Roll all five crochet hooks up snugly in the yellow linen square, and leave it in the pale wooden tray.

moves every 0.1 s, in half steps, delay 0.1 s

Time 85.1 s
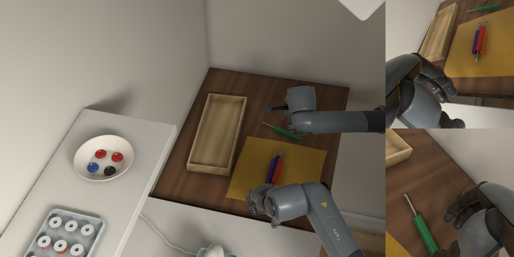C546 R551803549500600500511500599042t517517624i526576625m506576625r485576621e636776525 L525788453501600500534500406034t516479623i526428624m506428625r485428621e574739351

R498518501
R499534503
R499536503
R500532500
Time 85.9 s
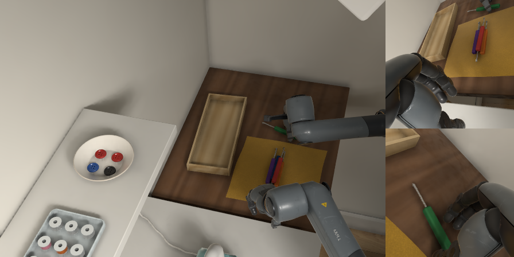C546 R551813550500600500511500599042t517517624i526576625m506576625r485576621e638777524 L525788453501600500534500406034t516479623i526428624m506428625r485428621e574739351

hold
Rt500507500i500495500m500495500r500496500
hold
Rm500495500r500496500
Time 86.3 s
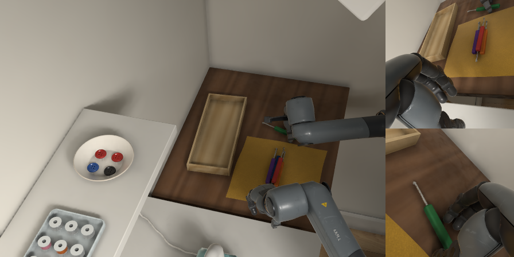C546 R551814550500600500511500599037t517520624i526573625m506574625r485574621e638777524 L525788453501600500534500406034t516479623i526428624m506428625r485428621e574739351

Rt500506500i500495500m500495500r500496500
Rt500505500m500495500r500496500
Rt500505500i500495500m500495500r500496500
Rt500506500i500495500m500494500r500496500
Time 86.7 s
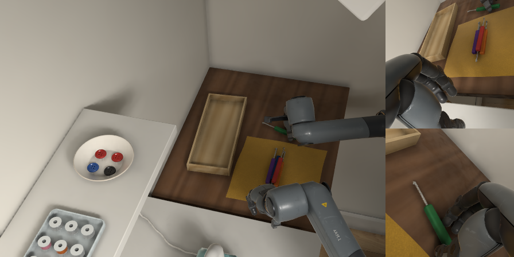C546 R551813549500600500511500599026t517525624i525568625m506567625r485569621e638777524 L525788453501600500534500406034t516479623i526428624m506428625r485428621e574739351

Rt500506500i500495500m500494500r500496500
Rt500507499i500495500m500494500r500496500
Rt500508499i500495500m500494500r500496500
Rt500505498i500499499m500499499r501493500
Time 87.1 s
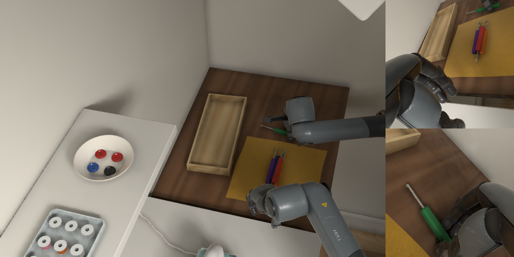C546 R551813549500600500511500599015t516530624i525563625m506560625r486564621e638777524 L525788453501600500534500406034t516479623i526428624m506428625r485428621e574739351

Rt501508498i500497499m500500499r501493500
Rt502512496i500494497m500499498
Rt502511497i499493498m500498499
Ri499493498m500497499r500499500
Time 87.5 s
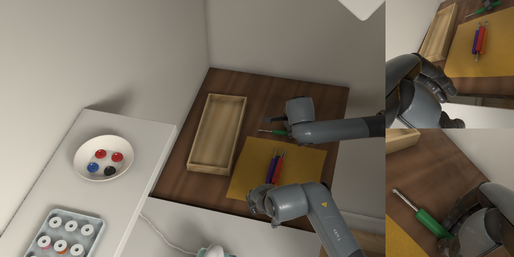C546 R551814550500600500511500599009t517535623i525561624m506559624r486557621e638777524 L525788453501600500534500406034t516479623i526428624m506428625r485428621e574739351

Rm500497499r500499500
Ri499493498m500496499r500498500
hold
Rt502510497
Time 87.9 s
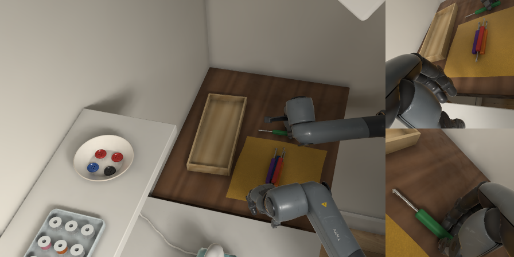C546 R551814550500600500511500599008t516535623i525561624m506559624r487557621e638777524 L525788453501600500534500406034t516479623i526428624m506428625r485428621e574739351

hold
hold
Ri499493498r500498499
hold
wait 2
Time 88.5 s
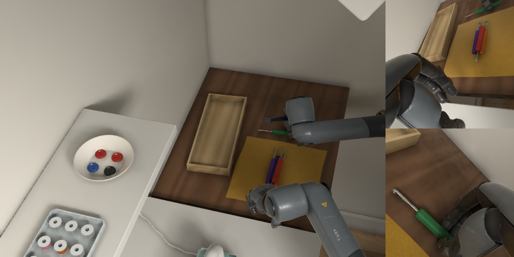C546 R551814550500600500511500599008t517535623i525561624m506558624r487556621e638777524 L525788453501600500534500406034t516479623i526428624m506428625r485428621e574739351

hold
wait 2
R497470499499498498500
R495442491497490499500e490498512
R486448475494470496500e494496519
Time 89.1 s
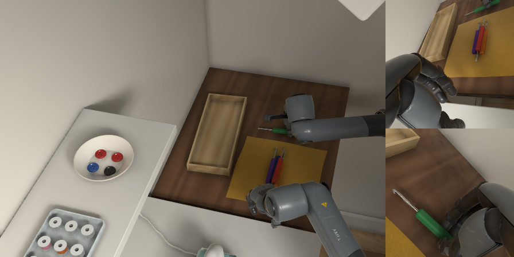C546 R551809549501600500509500600008t517534623i525560624m506558624r487556621e638777524 L525788453501600500534500406034t516479623i526428624m506428625r485428621e574739351

R478468459488448492500e497494520
R471480451485438489500e494494524
R469484448485434489500
R469488446483432489500
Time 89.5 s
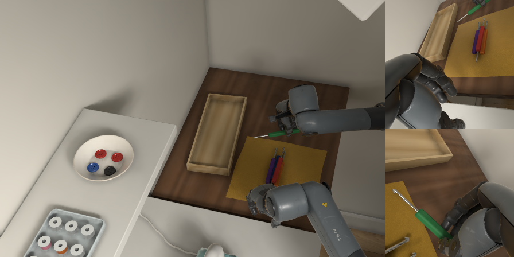C546 R546803540509599493471509595008t517534623i525560624m506558624r487556621e636776529 L525788453501600500534500406034t516479623i526428624m506428625r485428621e574739351

R469492446483434489500
R471496447484434491500
R471500447484434491500
R470504445483434489500
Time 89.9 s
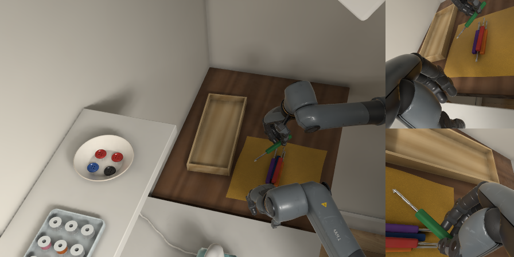C546 R540801528521597489431523568008t517534623i525560624m506558624r487556621e633774533 L525788453501600500534500406034t516479623i526428624m506428625r485428621e574739351

R469506446483434489500e463488521
R473510451486442492500
R479518461489454494500
R487530477492472497500t501510498
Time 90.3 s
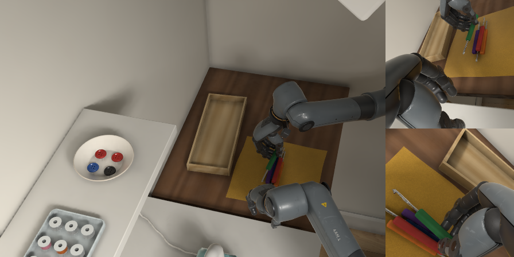C546 R534803517533594492410534528008t517534623i525560624m506558624r487556621e626772537 L525788453501600500534500406034t516479623i526428624m506428625r485428621e574739351

R496538491
R502526499498498501500
R501510502
hold
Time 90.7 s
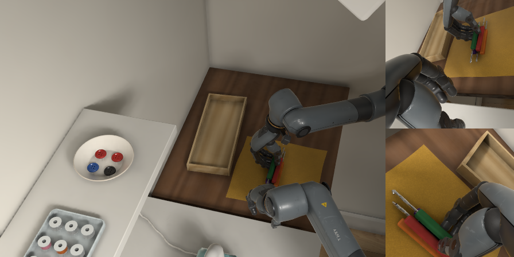C546 R533809515535593493408535519008t516534624i525560624m506558624r487556621e624772537 L525788453501600500534500406034t516479623i526428624m506428625r485428621e574739351

R500500500
hold
Rt501508498i500495499 Lt501498500i500502500m500502500r500502500
Rt500503499i500498499m500499499r500499500 Lt501496500i500501500
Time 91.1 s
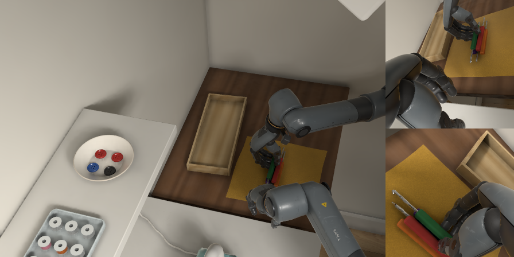C546 R533809515535594493408535519008t516534624i525560624m506558624r487556621e625772537 L525788453501600500534500406034t516479623i526428624m506428625r485428621e574739351

R500502500t500499500i500501500m500501500r500501500 L500502500t500498500i500501500
Rt500499500i500501500m500502500r500502500 Lt500496500i500501500m500501500
R500500500t500499500i500502500m500502500r500503500 L500500500t500501500
R500498500t500498500i500502500m500503500r500503500 L500496500t500501500
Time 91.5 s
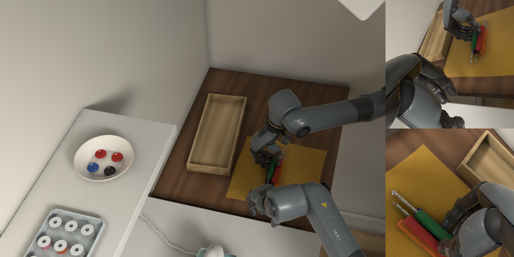C546 R533809515535594493408535519012t516532624i525562625m506560624r487557621e625772537 L525788453501600500534500406029t517475623i526430624m506430625r485429621e575739351

R500492500500498500500t500493500i501506500m500506500r499507500 L499496503
R498476505498488501500t501487499i501511500m500511500r499510500 L493504515500504500500
R492462514495476504500t501491499i501508500r499511500 L486514531500508500500
R488468524493458509500t500495500m500506501r499508500 L479522546500510500500
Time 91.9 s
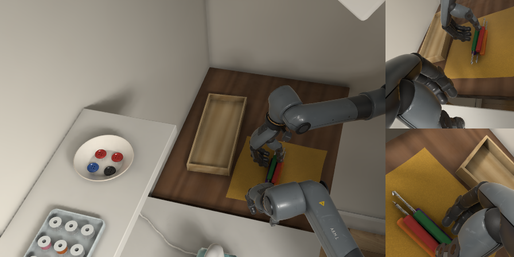C546 R533806516534594494407535513029t517524624i526570624m506568624r486566621e624771538 L524789455501600500532500405030t517476623i526430624m506430625r485429621e573740353

R485482534492442512500 L476526554500512500500
R484490536489434511500r500502500 L475526557501514502500
R482492537487432511500 L475526557501516502500
R482494537488432513500 L475526557500516500500
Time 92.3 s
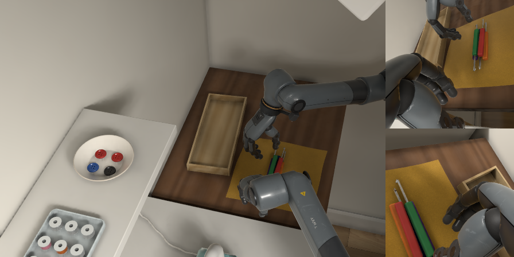C546 R529802523528596502408527470035t517521624i526572624m506572625r485572621e623767546 L519794467500600500523500403030t517477623i526430624m506430625r485429621e565746363

R484498536488434513500 L473526558500514500500
R483504539488434513500 L473526559501514502500
R483508539490434512500 L473526559501514502500
R485512538490434512500 L473526558500514500500
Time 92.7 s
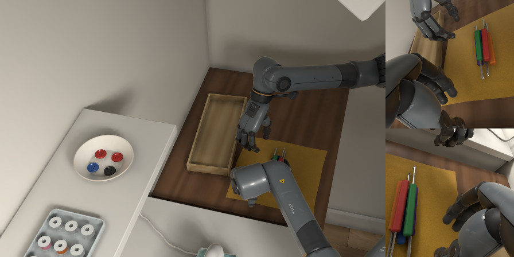C546 R525802531517598505433515428035t517521624i526572624m506572625r485572621e620762554 L513800480500600500511500401030t517477623i526430624m506430625r485429621e557749376

R485516538490434512500 L474526555502514499500
R485518538490432512500 L475524552503514501500
R484516536490434512500 L477520547501512502500
R486514531491446510500 L483516539501510502500
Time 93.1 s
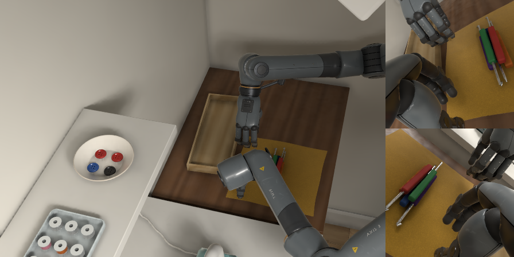C546 R521805539505600503476505403035t517521624i526572624m506572625r485572621e611755557 L507806491501600500501500400030t517477623i526430624m506430625r485429621e551750390

R491512521494460507500 L488512526501506502500
R495506510498478505500 L494506513
hold
L502498499500500500500
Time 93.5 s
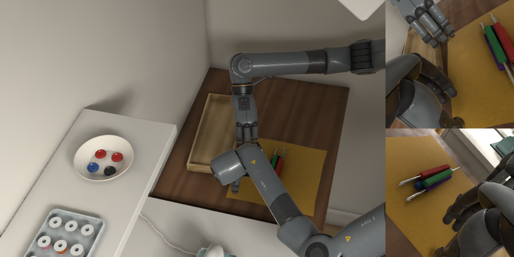C546 R519808543500600500500500400035t517521624i526572624m506572625r485572621e602750556 L505808496500600500497500400030t517477623i526430624m506430625r485429621e548750397

R501498502500500500500
R501500502
hold
R500502500 L500502500
